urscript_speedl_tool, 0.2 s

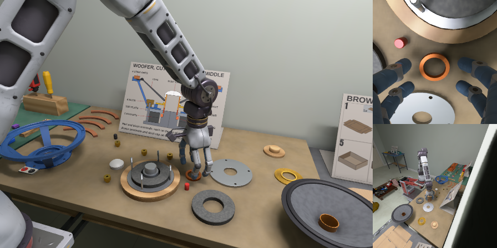R 44 449 603, 0 100 0, -41 0 91, 61, tips 19 -39 147, 18 39 147, -18 38 146, -18 -39 147. Base. Camera 488, 2 45 89, 100 -5 0

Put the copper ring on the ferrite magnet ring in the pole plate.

speedl(in_tool([0.001, 0.000, 0.064, 0.01, 0.04, 0.00]), a=5)
rq_move(131)
set_thumb([0.000, 0.000, 0.000])
set_index([0.000, 0.000, 0.000])
set_middle([0.000, 0.000, 0.000])
set_ring([0.000, 0.000, 0.000])
set_base([0.000, 0.000, 0.00])
